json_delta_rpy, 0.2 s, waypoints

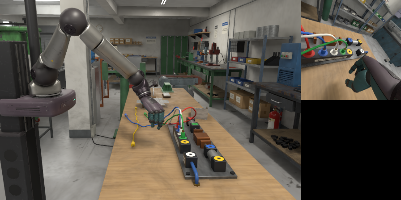R 584 -66 102, -1 4 -100, 76 -65 -3, 9, tips 15 30 124, 15 64 125, 6 43 74, -10 41 66, -21 39 60. Base. Camera 604 -1061 450, -4 97 -22, 100 5 1

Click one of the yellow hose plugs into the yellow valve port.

{"arm": {"position": {"x": -17.2, "y": 7.3, "z": -4.4}, "rotation": {"roll": -6.4, "pitch": 5.2, "yaw": 7.8}, "thumb": {"thumb_x": 0.0, "thumb_y": -0.2, "thumb_z": 0.0}, "index": {"index_x": -0.4, "index_y": 0.7, "index_z": 0.2}, "middle": {"middle_x": -0.1, "middle_y": 0.0, "middle_z": 0.0}, "ring": {"ring_x": 0.0, "ring_y": 0.0, "ring_z": 0.1}, "little": {"little_x": 0.5, "little_y": -0.4, "little_z": 0.3}}, "base": {"forward": -0.1, "left": 0.1, "turn_left": 0.0}}
